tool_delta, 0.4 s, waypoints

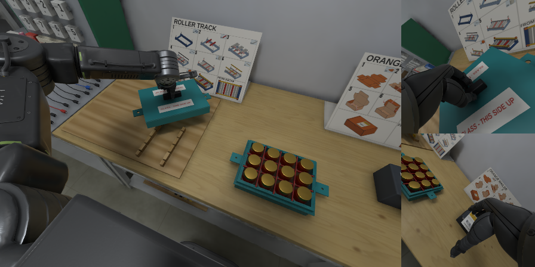R 507 341 41, 0 100 0, 14 0 99, 81, tips 13 -10 103, 18 89 104, 3 90 105, -11 90 102, -24 88 86. L -111 442 533, 1 100 2, 33 2 -94, 9, tips 14 -28 104, 21 -49 105, 5 -49 105, -8 -35 47, -18 -35 43. Base. Head 23 52. Camera 585, 0 79 61, 100 0 0

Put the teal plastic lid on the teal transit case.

R500500501 L612635499499503554491t507453463i493528484m498527480r500501501l500500500 B500500500
